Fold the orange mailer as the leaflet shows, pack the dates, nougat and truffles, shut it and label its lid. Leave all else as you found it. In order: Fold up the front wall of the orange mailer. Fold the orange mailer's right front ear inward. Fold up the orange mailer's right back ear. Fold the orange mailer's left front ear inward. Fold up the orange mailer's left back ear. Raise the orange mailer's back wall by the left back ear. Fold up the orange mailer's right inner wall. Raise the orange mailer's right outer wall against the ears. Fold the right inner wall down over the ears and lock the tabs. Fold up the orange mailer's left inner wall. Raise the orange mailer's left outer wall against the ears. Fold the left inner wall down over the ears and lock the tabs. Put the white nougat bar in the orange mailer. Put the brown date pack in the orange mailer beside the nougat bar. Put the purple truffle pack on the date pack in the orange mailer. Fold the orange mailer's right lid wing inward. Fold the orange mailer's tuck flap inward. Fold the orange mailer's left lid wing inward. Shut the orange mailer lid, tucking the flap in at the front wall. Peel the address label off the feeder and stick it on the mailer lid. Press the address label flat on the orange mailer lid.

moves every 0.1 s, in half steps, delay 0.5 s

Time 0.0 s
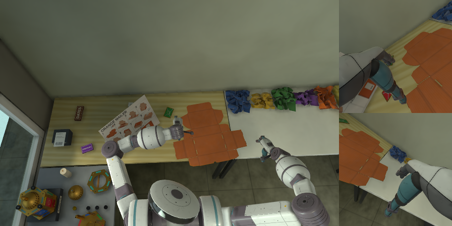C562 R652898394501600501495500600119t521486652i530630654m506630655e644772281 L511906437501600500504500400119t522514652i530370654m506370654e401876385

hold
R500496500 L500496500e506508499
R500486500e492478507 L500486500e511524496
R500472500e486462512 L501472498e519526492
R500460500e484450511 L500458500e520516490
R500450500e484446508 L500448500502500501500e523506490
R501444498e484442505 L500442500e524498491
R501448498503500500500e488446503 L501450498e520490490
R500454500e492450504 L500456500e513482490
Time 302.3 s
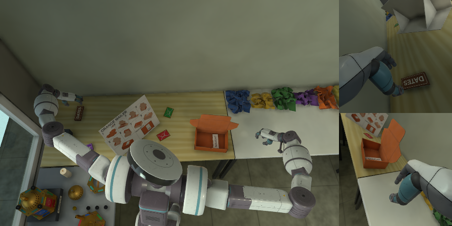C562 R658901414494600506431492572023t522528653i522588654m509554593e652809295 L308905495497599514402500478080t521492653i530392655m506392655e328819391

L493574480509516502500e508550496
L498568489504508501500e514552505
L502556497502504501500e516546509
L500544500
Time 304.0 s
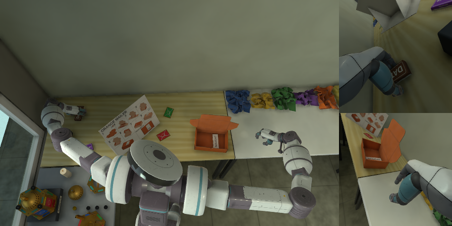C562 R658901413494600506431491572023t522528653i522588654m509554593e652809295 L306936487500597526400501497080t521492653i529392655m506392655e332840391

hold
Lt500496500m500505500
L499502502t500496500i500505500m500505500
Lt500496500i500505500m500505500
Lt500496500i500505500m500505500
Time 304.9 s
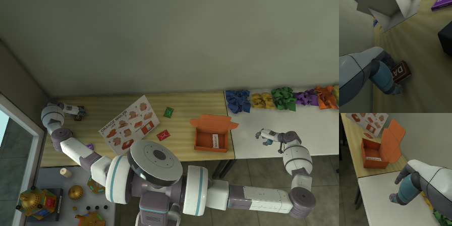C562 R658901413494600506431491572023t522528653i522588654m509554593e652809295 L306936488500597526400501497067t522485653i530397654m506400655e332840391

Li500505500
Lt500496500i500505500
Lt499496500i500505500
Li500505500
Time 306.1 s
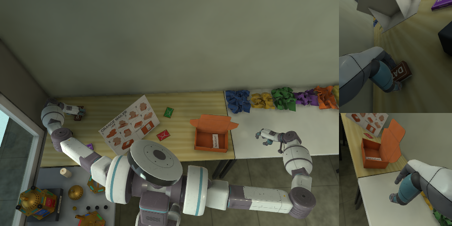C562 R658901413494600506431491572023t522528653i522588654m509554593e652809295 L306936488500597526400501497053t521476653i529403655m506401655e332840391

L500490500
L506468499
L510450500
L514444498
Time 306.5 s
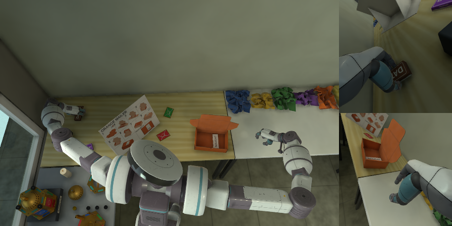C562 R658901413494600506431491572023t522528653i522588654m509554593e652809295 L306936488500597526400501497050t521474653i529405654m506403654e332840391

L530438503500498500500
L555430506
L576422512500498500500
L583422512498498499500
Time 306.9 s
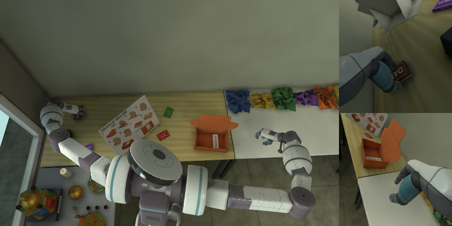C562 R658901414494600506431492572023t522528653i522588654m509554593e652809295 L307931488499597526400500497050t521474653i530405655m506403654e329836387

L582422514498496499500
L582424514
L582426511498498499500
L586426509500498500500t502490499e491472488
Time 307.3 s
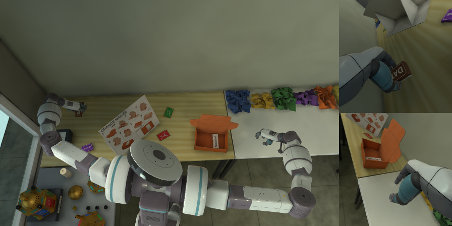C562 R658901414494600506431491572023t522528653i522588654m509554593e652809295 L317917489498597525400499496050t521474653i530405655m506403654e322827379

L587430500499498502500
L590432492500498503500
L592438486501498506500
L594442478501498506500
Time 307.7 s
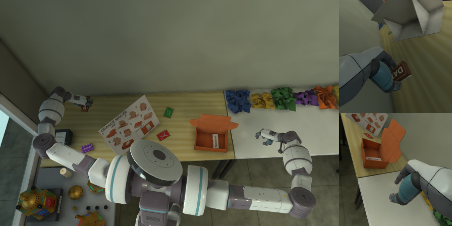C562 R658901414494600506431491572023t522528653i522588654m509554593e652809295 L334901491497597524400499494050t521474653i530405655m506403654e319822374

L596444474500498507500
L596446472501498508500
L596446472501500508500
L595446469500500510500
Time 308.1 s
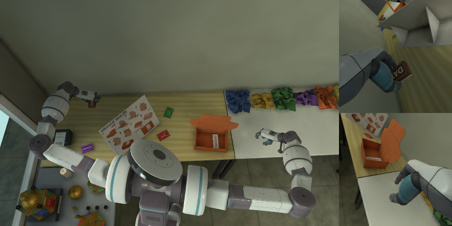C562 R658901414494600506431491572023t522528653i522588654m509554593e652809295 L353887490493597524400495492050t522475653i530405655m506403654e317817370

L597448470498500509500e505486514
L596448472500498510500
L596446472501498508500
L597448470500500507500
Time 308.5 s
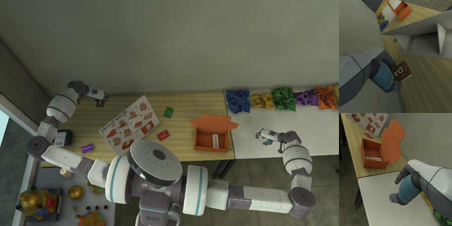C562 R658901414494600506431492572023t522528653i522588654m509554593e652809295 L372875485486596525401488490050t522475653i530405655m506403654e316815368

L597448470500500507500
L598452468498498509500
L599464467500498507500e528486553
L603478465499500504500e529490554
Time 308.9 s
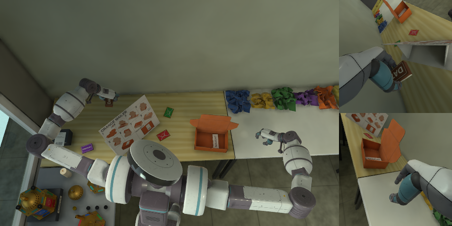C562 R658901413494600506431492572023t522528653i522588654m509554593e652809295 L392864478479594525402481489050t522475653i530405655m506403654e318813372

L605496463e529494551
L603512459e530500550
L600522460500500497500e530504547
L598530458498500496500e531508548
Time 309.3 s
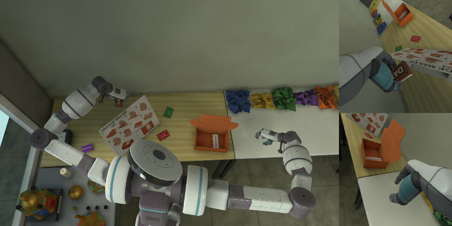C562 R658901414494600506431492572023t522528653i522588654m509554593e652809295 L412855471473593524404475488050t522475653i530405655m506403654e322811382

L598532458499502494500e536510549
L598530458499502494500e543510552
L600530460e545512556
L598534458498500496500e551514558
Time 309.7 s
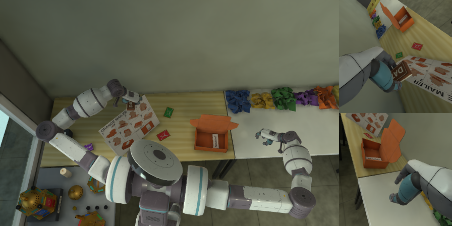C562 R658901414494600506431492572023t522528653i522588654m509554593e652809295 L434856463472593524404474488050t522475653i530405655m506403654e329810392

L598534458499502494500e556518559
L599528461499502494500e559516559
L598532458499502494500e567520560
L598528458499500494500t500489498m500502500e571520558
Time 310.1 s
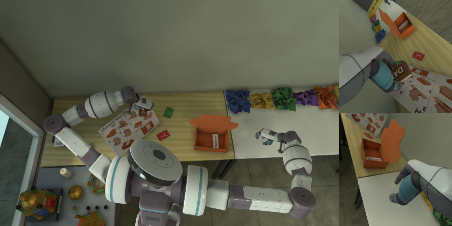C562 R658900414494600506431492572023t522528653i522588654m509554593e652809295 L454863455475594523403476489050t522475653i530405655m506403654e337812404

L598532458499500494500e577522557
L598532458e583524557
L598532458499502494500e586526552
L598530458
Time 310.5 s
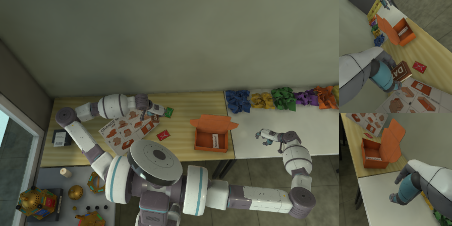C562 R658901414494600506431492572023t522528653i522588654m509554593e652809295 L475870446477595523403479490050t522475653i530405655m506403654e350816417

L597532460499502494500
L598530458
L598532458499500494500e598532536
L598530458499500494500e602528531
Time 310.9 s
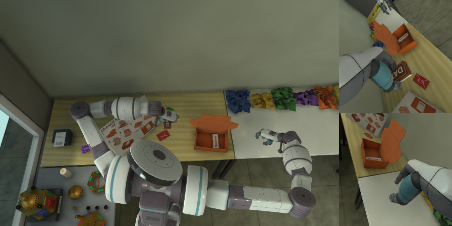C562 R658901414494600506431492572023t522528653i522588654m509554593e652809295 L496876437480596522402482490050t522474653i530405655m506403654e368821429

L597534463499502494500e599534524
L597538467499504494500e597540517
L596544474500504493500e590544510
L595550483503506490500e582546504
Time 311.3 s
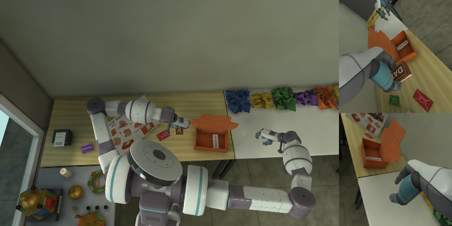C562 R658901414494600506431492572023t522528653i522588654m509554593e652809295 L516883429482596521402484491050t522474653i530405655m506403654e388828438

L591558495504510488500e567548497
L584566508505512486500
L581568518506514485500
L580572520506514485500
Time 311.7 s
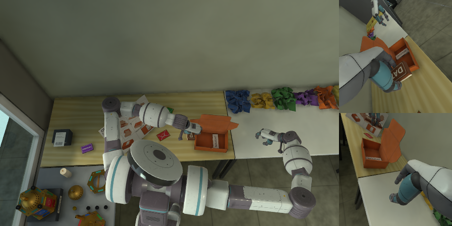C562 R658901414494600506431492572023t522528653i522588654m509554593e652809295 L537891422486597520401487493050t521474653i530405655m506403654e409835442

L559552514506510489500
L527524508
L504504505
hold
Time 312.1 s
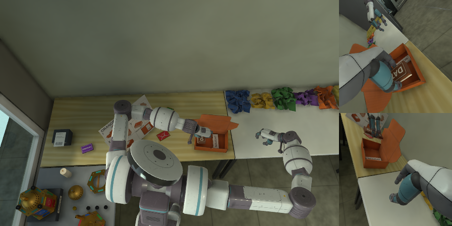C562 R658901413494600506431492572023t522528653i522588654m509554593e652809295 L556904422496597523400495500050t521474653i530405655m506403654e422846441

hold
hold
L498526499500502500500
L497550498e496520492
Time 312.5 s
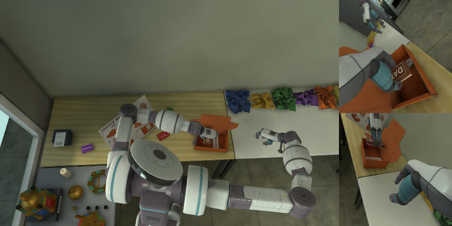C562 R659901414494600506431491572023t522528653i522588654m509554593e652809295 L565911424501597526400500504050t521474653i530405655m506403654e427851439

L494564498500502500500
L496558502
L497560498500502500500
L498552499
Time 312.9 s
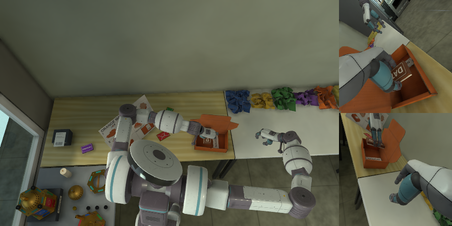C562 R658901414494600506431492572023t522528653i522588654m509554593e652809295 L564912424501597526400500505050t521474653i530405655m506403654e426852439

L500542500
L500536500
L500528500
L498520499
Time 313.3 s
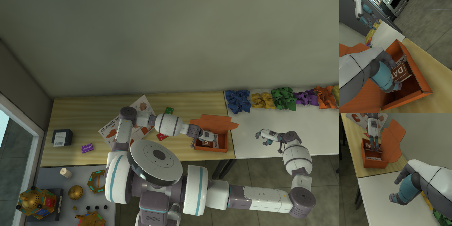C562 R658901414494600506431492572023t522528653i522588654m509554593e652809295 L563926424501597526400500506050t521474653i530405655m506403654e425859436

L498512499
hold
L500504500
hold
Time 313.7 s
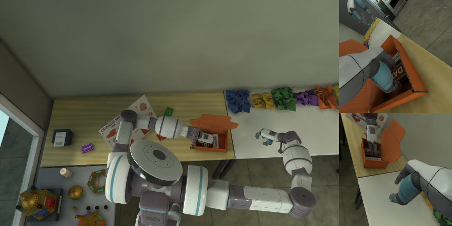C562 R658901414494600506431492572023t522528653i522588654m509554593e652809295 L563934424501597526400500506050t521474653i530405655m506403654e425863434

Lt501492499i500506499m500502500
Lt500497500i500502500m500501500
Lt500501500i500499500m500499500
L499504502
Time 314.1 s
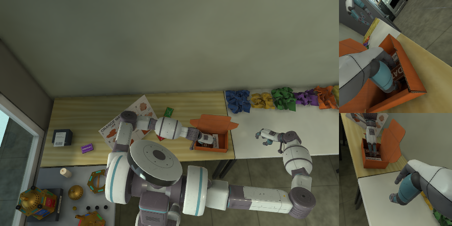C562 R658901413494600506431492572023t522528653i522588654m509554593e652809295 L563934424502597526400501506050t521474653i529405655m506403654e425864433

Li500499500m500498500
Lt500500499i500499500
Lt500502500i500497500m500497500
Lt500507500i501494500m500496500
Lt500508500i501494500m500497500
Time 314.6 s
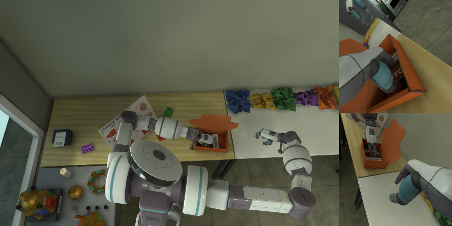C562 R658901413494600506431492572023t522528653i522588654m509554593e652809295 L563934424502597526400501506053t521477653i529404655m506402654e425864433

Lt500505500i501494500m500499500
L500504500i501495500m500501500
Lm500502500
hold
Li501496501
